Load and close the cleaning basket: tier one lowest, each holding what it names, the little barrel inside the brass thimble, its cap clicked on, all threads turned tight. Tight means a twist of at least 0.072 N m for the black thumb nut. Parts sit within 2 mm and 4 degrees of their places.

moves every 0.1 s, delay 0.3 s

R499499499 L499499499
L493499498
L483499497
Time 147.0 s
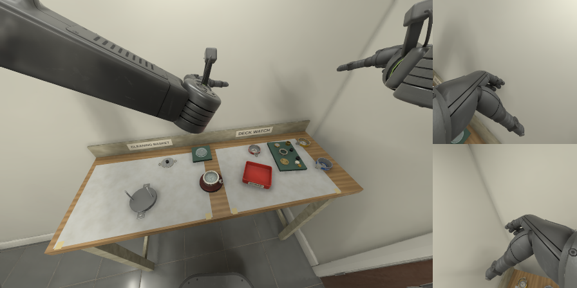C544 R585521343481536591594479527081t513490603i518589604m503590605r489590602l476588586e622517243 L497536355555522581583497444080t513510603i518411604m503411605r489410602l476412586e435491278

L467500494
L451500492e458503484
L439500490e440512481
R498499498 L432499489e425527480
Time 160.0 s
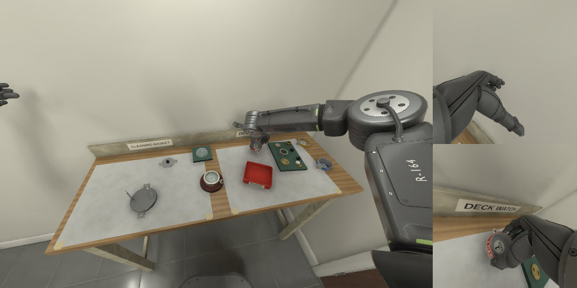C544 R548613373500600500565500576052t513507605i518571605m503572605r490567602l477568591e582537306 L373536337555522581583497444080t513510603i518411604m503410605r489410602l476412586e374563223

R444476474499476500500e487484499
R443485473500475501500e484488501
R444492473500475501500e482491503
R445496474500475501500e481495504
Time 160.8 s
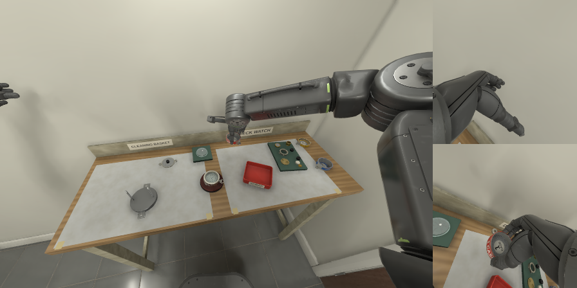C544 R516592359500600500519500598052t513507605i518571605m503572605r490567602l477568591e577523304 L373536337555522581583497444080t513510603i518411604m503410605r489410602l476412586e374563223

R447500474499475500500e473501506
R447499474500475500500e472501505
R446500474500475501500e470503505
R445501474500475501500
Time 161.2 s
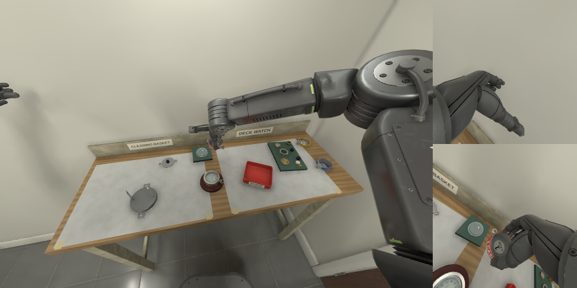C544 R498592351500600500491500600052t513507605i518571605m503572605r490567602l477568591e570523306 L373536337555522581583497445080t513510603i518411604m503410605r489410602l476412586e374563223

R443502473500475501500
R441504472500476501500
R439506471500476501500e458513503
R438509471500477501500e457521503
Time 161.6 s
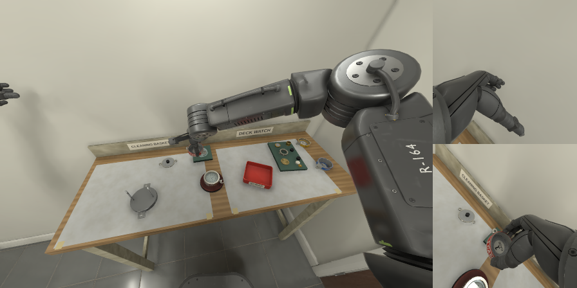C544 R480592343500600500462501593052t513507605i518571605m503572605r490567602l477568591e560523307 L373536337555522581583497445080t513510603i518411604m503410605r489410602l476412586e374563223

R440512472500479501500e459533504
R445514474500482501500e463546505
R457512480500487501500e471547504
R470510485500491501500t502515499m501496500e479540502
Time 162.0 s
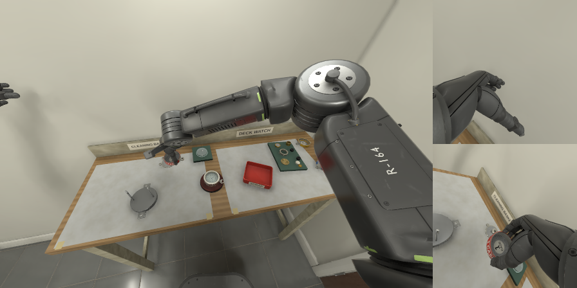C544 R459594334501600500438501579052t513507605i518571605m503572605r490567602l477568591e547527309 L373536337555522581583497445080t513510603i518411604m503410605r489410602l476412586e374563223

R485506491
hold
hold
hold
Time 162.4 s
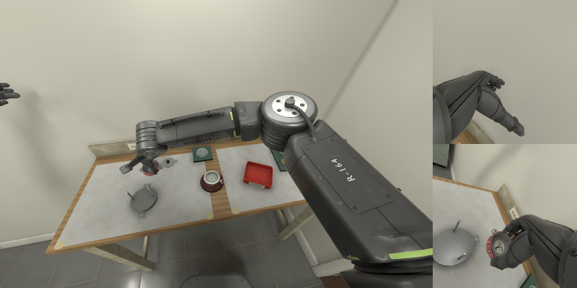C544 R443598326500600499425501566052t513507605i518571605m503572605r490567602l477568591e536541310 L373536337555522581583497445080t513510603i518411604m503410605r489410602l476412586e375563223

R501499500
hold
hold
hold
R498500492e498509500
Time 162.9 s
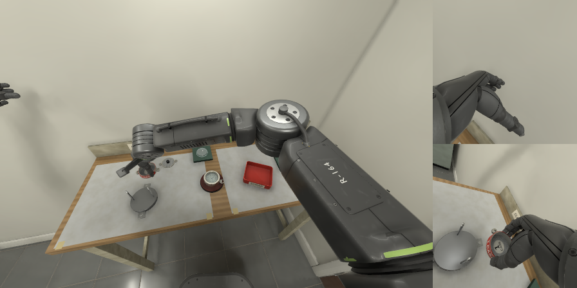C544 R442599326500600499424500565052t514507605i518572605m504572605r490567602l477568591e535544310 L373536337555522581583497444080t513510603i518411604m503410605r489410602l476412586e374563223

R495501485e494515499
R492502476501499500500e492521499
R490503472e489521498
R489502470
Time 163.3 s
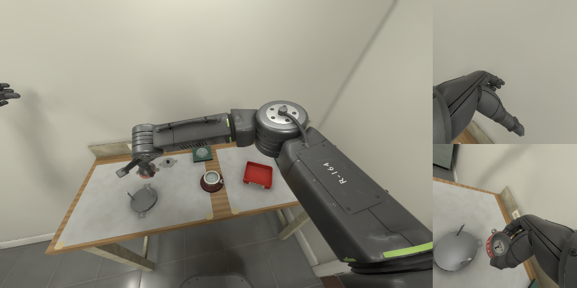C544 R441600325500600499424500565052t514507605i518572605m504572605r490567602l477568591e535545310 L373536337555522581583497444080t513510603i518411604m503410605r489410602l476412586e374563223

R490504472t500515498i499491499
R492505478
R495505484
R498504491
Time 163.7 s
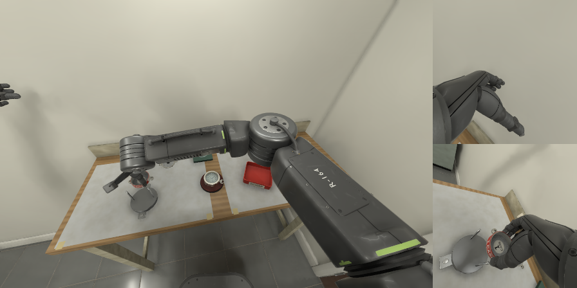C544 R438601316500600500424500565052t514507605i518572605m504572605r490567602l477568591e532551309 L373536337555522581583497444080t513510603i518411604m503410605r489410602l476412586e374563223

hold
hold
hold
hold
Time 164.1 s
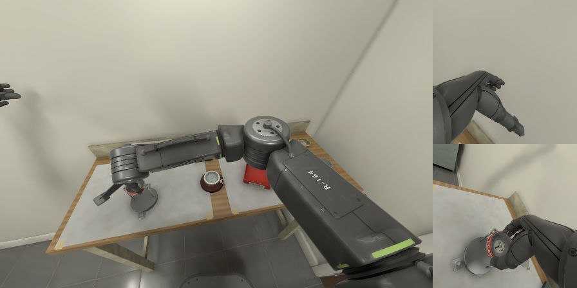C544 R436603311500600500424500565052t513507604i518572605m504572605r490567602l477568591e529552308 L373536337555522581583497444080t513510603i518411604m503410605r489410602l476412586e375563223

R501501499
R501503499e498510499
R501505499e499514499 Le500503502
R501506499e499515499
R501506499e499512499
R501506499e498507499
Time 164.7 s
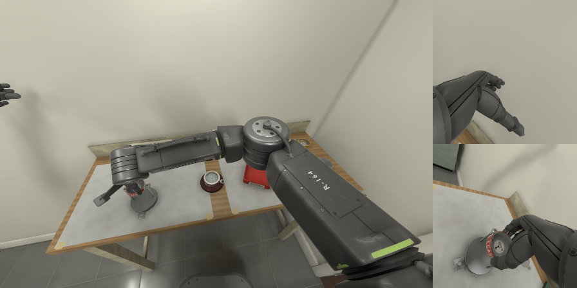C544 R436603311500600500424500565052t513507604i518572605m504572605r490567602l477568591e529553308 L373536337555522581583497444080t513510603i518411604m503410605r489410602l476412586e374563223

R501506500e499506499
R501506500e498505499
R501506500e498505499
R501506500e498504499
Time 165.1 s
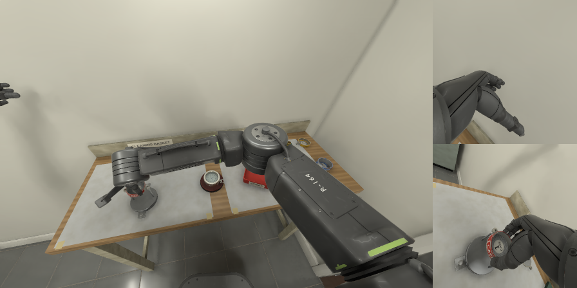C544 R435605311500600500424500565052t513507604i518571605m504572605r490567602l477568591e529557308 L373536337555522581583497444080t513510603i518411604m503410605r489410602l476412586e374564224

R501506500e498504499
R501506499e498504499
R501506499e500507499
R501506499e500509499
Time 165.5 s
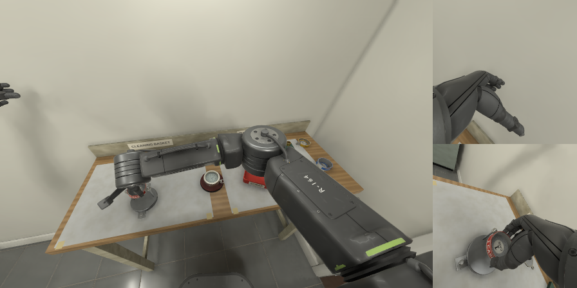C544 R435607311500600500424500565052t513507604i518571605m504572605r490566602l477568591e529559308 L373536337555522581583497444080t513510603i518411604m503410605r489410602l476412586e374564224

R501506500e499513498
R501506500e500513498
R501506500e500511498
R501506500
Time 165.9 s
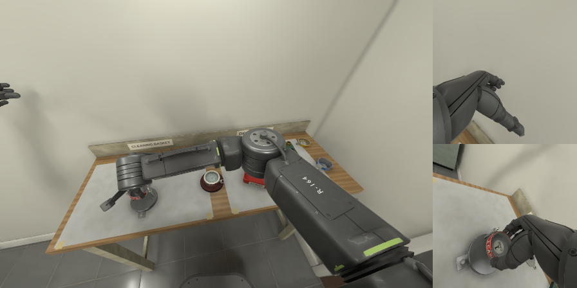C544 R436609311500600500424500565052t513507604i518571605m504572606r490566602l477568591e529560308 L373536337555522581583497444080t513510603i518411604m503410605r489410602l476412586e374564224

R501506500
R501506499
R501506499
R501506499
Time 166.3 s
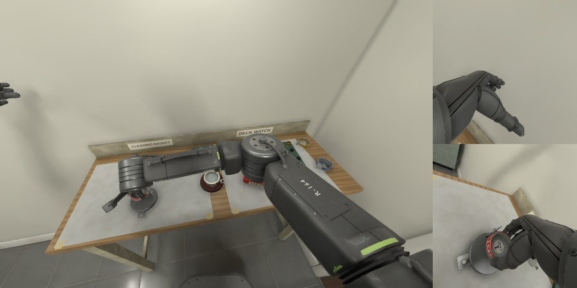C544 R435611311500600500424500564052t513507604i518571605m504572606r490566602l477568591e529564308 L373536337555522581583497444080t513510603i518411604m503410605r489410602l476412586e374564224

R501506500
R501505500
R501505500
R501506499e498511497
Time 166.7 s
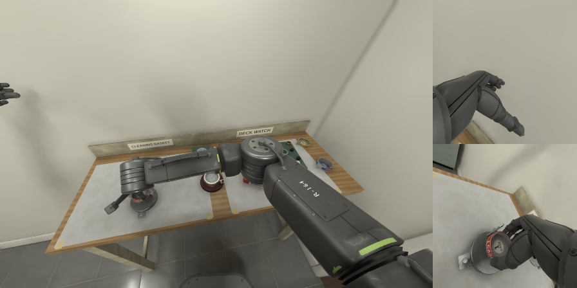C544 R436614311500600500424500565052t513507604i518571605m504572606r490566602l477568591e529565307 L373536337555522581583497444080t513510603i518411604m503410605r489410602l476412586e374564224

R501506499e498515496
R501506500e499515496
R501506500e499511497
R501506500
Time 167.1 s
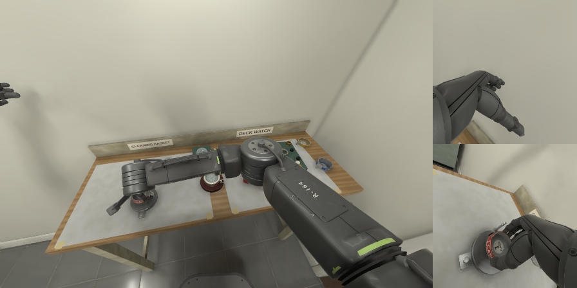C544 R436616311500600500424500564052t513507604i518571605m504572606r490566602l477568591e529567307 L373536337555522581583497444080t513510603i518411604m503410605r489410602l476412586e374564224

R501506500
R501506500
R501506500
R501506499
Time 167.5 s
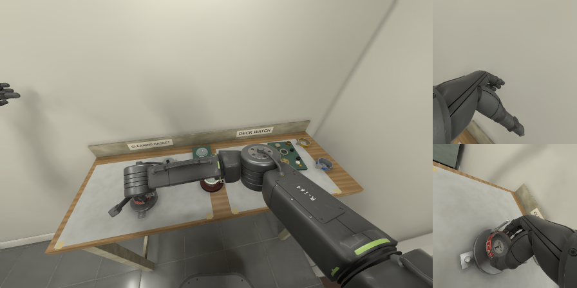C544 R435618311500600500424500564052t513507604i518571605m504572606r490566602l477568591e529571306 L373536337555522581583497444080t513510603i518411604m503410605r489410602l476412586e374564224

hold
hold
hold
Rt500512500i499494500m500497500
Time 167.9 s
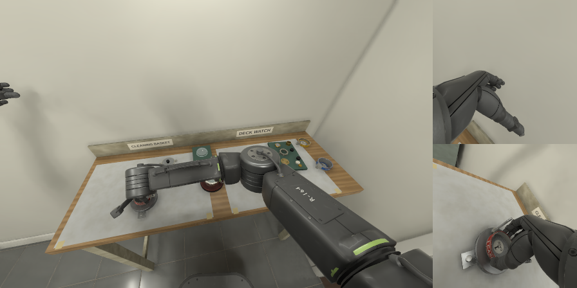C544 R435620311500600500424500564052t513507604i518571605m504572606r490566602l477568591e529572306 L373536337555522581583497444080t513510603i518411604m503410605r489410602l476412586e374564224

Rt500504500i500498500m500499500
Rt500499500i500501500m500501500r500501500
Rt500499500i500501500r500502500l500502500
Rt500498500i500502500m500502500r500503500l500503500
Rt500498500i500502500m500503500r500503500l500504500
Rt500495500i500506500m500506500r500507500l500506500
Rt500493500i500507500m500507500r500512500l500509498
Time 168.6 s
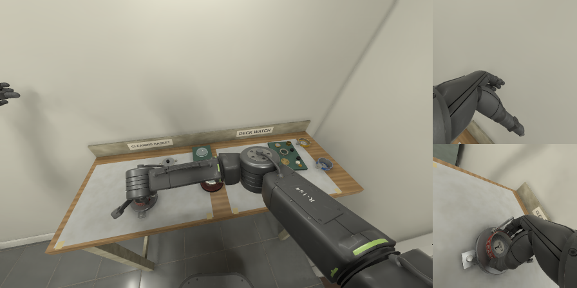C544 R436620311500600500424500565056t513504604i518573605m504573605r490567602l477569591e529572306 L373536337555522581583497444080t513510603i518411604m503410605r489410602l476412586e374564224

Rt499495500
Rl500505498
hold
hold
R501490499t500506500i500494500m500495500r500496500l500496502
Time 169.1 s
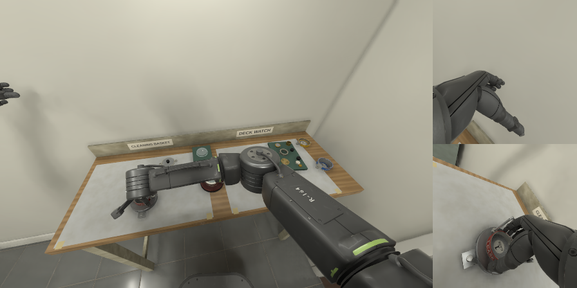C544 R436620311500600500424500565069t513498604i518580605m504580606r490579602l477578591e529573306 L373536337555522581583497444080t513510603i518411604m503410605r489410602l476412586e374564224

R501480499m500490500r500493500l500496502
R501463500i500494500m500495500r500496500e498478505
R503451500t500505500i500495500m500495500r500495500l500496501e501463508
R512444503502501503500t500502500i500498500m500500499r500496500l500496501e513455512
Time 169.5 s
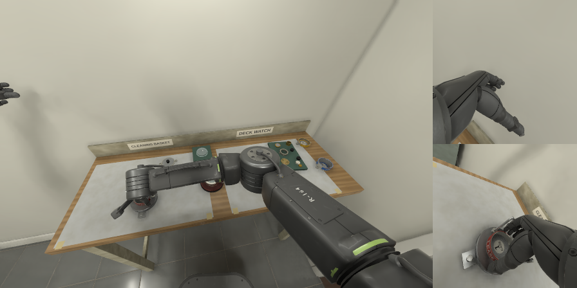C544 R436620311500600500424500565069t513498604i518579605m504580606r490580602l477581590e529572306 L373536337555522581583497444080t513510603i518411604m503410605r489410602l476412586e374564224

R524446507505502507500t500507500i500496500m500498499e527454514
R541457513508503511500t500502500i500498500m499498500e547467515
R554470518510504513500t500504500i500497500l499502499e563483513
R563483521512505514500t499500500i499500500e571500508
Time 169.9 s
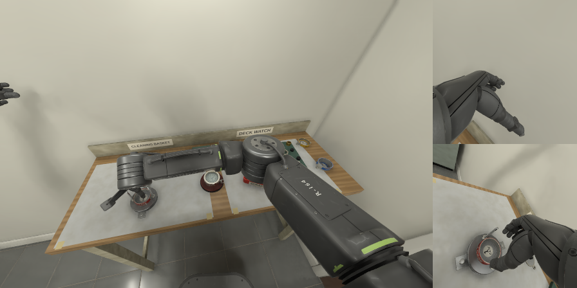C544 R436606311499600501424499565055t513505604i518572605m504573605r490573602l478573592e530563308 L373536337555522581583497444080t513510603i518411604m503410605r489410602l476412586e375564223

R566491522513506514500t499500500e575510502
R567496522515507514500t500499500i500501500e575516495
R567499522516507513500e575517489
R566501522516507511500e572523482
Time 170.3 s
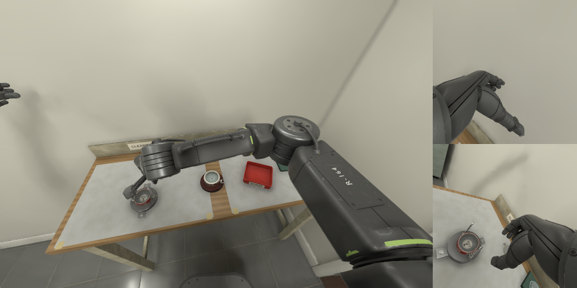C544 R451594317486598512428481567049t513509604i518570605m503571605r490571602l478570593e549555313 L373536337555522581583497444080t513510603i518411604m503410605r489410602l476412586e374564223

R566502522516508509500e569526476
R566501523515509506500e564521472
R565501523513509504500e560513469
R565501523509509500500e554501469
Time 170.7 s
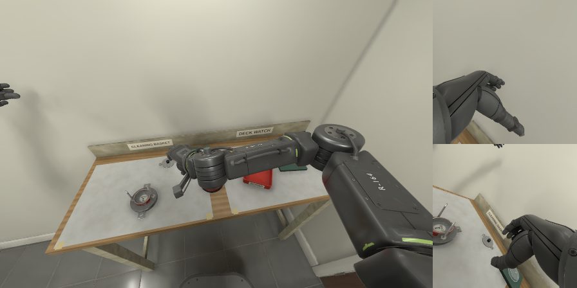C544 R472593326472591530438459567050t512508604i518571605m503571605r490571602l478570593e574560310 L373536337555522581583497444080t513510603i518411604m503410605r489410602l476412586e374564223

R564501523506509497500e548494469
R564500524503510496500e544489469
R563500524502510495500e539488469
R563500524502510495500e537487468
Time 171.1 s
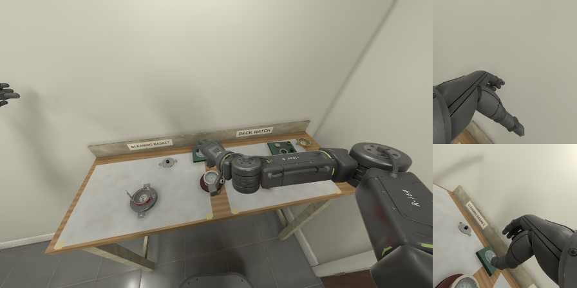C544 R493593334471584546447446565050t512508604i518571605m503571605r490571602l478570593e595565300 L373536337555522581583497444080t513510603i518411604m503410605r489410602l476412586e374564223

R563500524502510495500
R564499525499510495500
R564499525496509494500
R564499526492509494500
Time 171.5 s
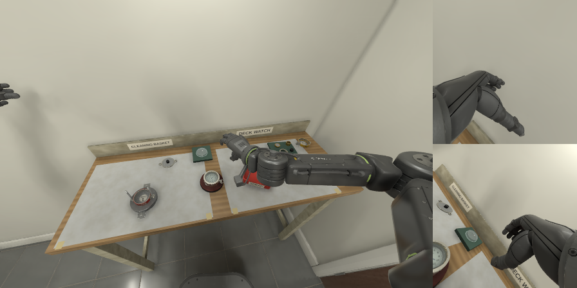C544 R515593343481583552452446569050t512508604i518571605m503571605r490571602l478570593e609562290 L373536337555522581583497444080t513510603i518411604m503410605r489410602l476412586e374564223

R563500526488509494500
R563502526484508495500
R563504527481508496500e507480489 Le500500501
R563509526480507497500e503483495 Le500501501
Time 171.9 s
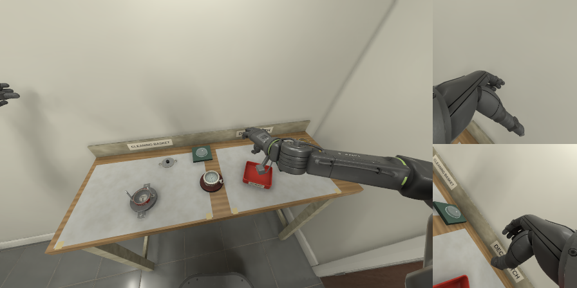C544 R536593352492586551456451575050t512508604i518571605m503571605r490571602l478570593e618557279 L373536337555522581583497444080t513510603i518411604m503410605r489410602l476412586e374564224

R562513526480507498500e499486500
R561519525480507500500
R558524525480506501500
R552528522482505502500
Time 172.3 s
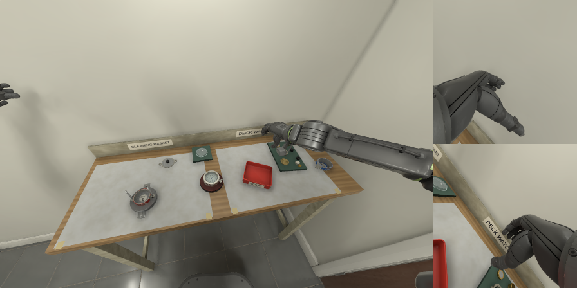C544 R557596360500595533461470587050t512508604i518571605m503571605r490571602l478570593e621551275 L373536337555522581583497444080t513510603i518411604m503410605r489410602l476412586e374564224

R544529519486504502500
R533526513490503501500
R522519508494502501500
R512511503
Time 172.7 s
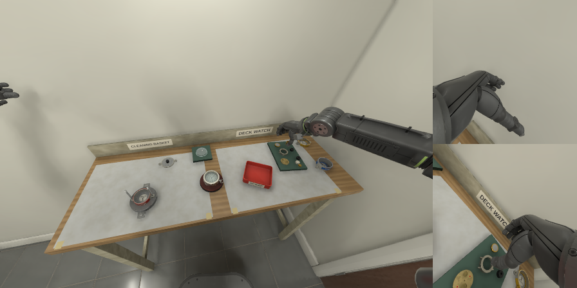C544 R577603368501599510468491594050t512508604i518571605m503571605r490571602l478570593e620550277 L373535337555522581583497445080t513510603i518411604m503410605r489410602l476412586e374564224

hold
hold
hold
R500499499
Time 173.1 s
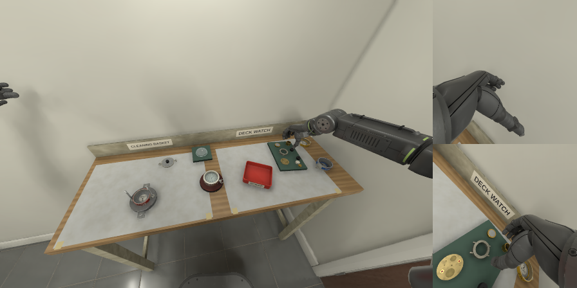C544 R586610372499600500470500595050t512508604i518571605m503571605r490571602l478570593e617552280 L373535337555522581583497444080t513510603i518411604m503410605r489410602l476412586e374564224

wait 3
R499501498500498500500t500501500i500499500r500498500
R497502496500495500500t500506500i500497500m500498500l499501499
R495504493500491500500t500502500i500498500l499504499
R493506492500487500500t500506500i500497500l499501499
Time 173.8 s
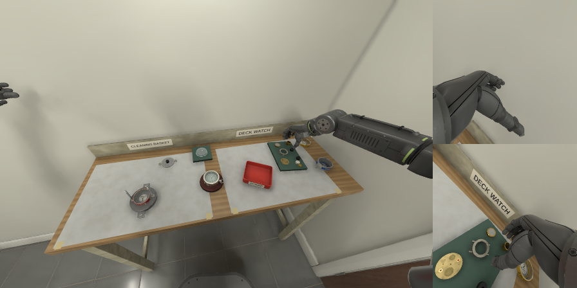C544 R586611372500600500470500595050t512508604i518571605m503571605r490571602l478570593e617552280 L373535337555522581583497444080t513510603i518411604m503410605r489410602l476412586e374564224

R492507491500483500500t500499500i500500501l499502499
R492508491500481500500i500501500l500499499
R492509491500480500500i500501500l500502499
R493511492500482500500
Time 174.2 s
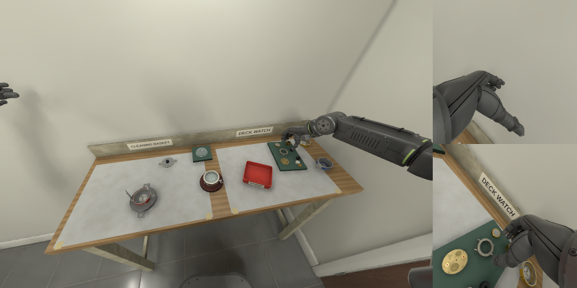C544 R584612370500600500460500592044t513512604i518568605m503569605r490570602l477570593e618553280 L373535337555522581583497444080t513510603i518411604m503410605r489410602l476412586e374564224

R495512494500486500500
R498513496500490500500
R500513498e497503503
R501512498
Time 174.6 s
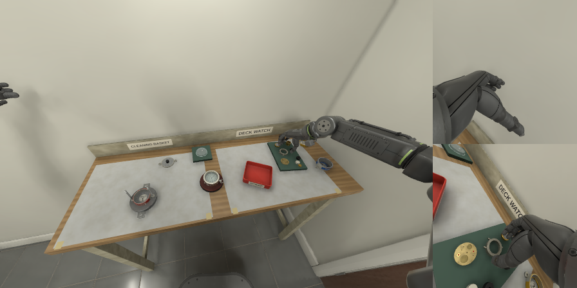C544 R582616368500600500441500581046t512510604i518569605m503569605r490570602l478568593e617555280 L373535337555522581583497444080t513510603i518411604m503410605r489410602l476412586e374564224

R500508499
hold
hold
hold
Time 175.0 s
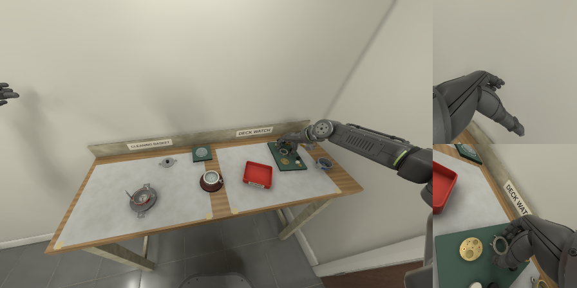C544 R581620367500600500436500577046t512510604i518569605m503569605r490570602l478568593e616557281 L373536337555522581583497444080t513510603i518411604m503410605r489410602l476412586e374564224

Rt500503500i500497500m500497500r500497500l499505498
Rt500505500i500495500m500495500r500495500l499499498
Ri500495500m500495500r500495500l499495498
Rt500505500i500495500m500495500r500495500
Rt500504500i500495500m500495500r500495500l499499499
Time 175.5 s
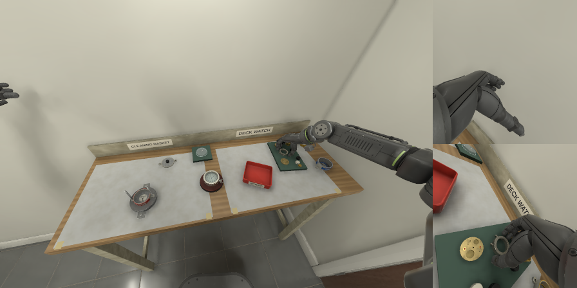C544 R581621367500600500436500577044t512511604i518567605m503567605r490568602l478569593e616557281 L373536337555522581583497444080t513510603i518411604m503410605r489410602l476412586e374564224

Rt500504500i500495500r500495500l500497500
Rt500502500i500499500m500499500r500494500l500495500
Rt501507499i500498499r500496500
Rt501508498
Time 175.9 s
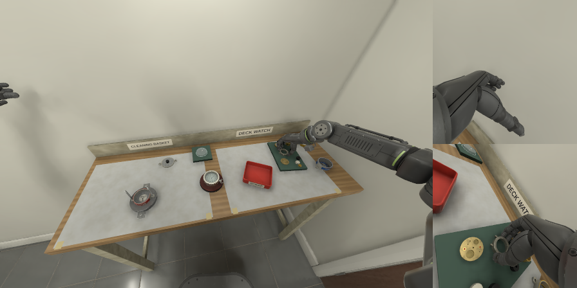C544 R581621367500600500436500577034t513515605i518562605m503562606r490562602l477564592e616557281 L373536337555522581583497444080t513510603i518411604m503410605r489410602l476412586e374564224

Rt501509498i500495499m501497499r500498500l500498500
Rt500507499m501496499l500498500
hold
hold
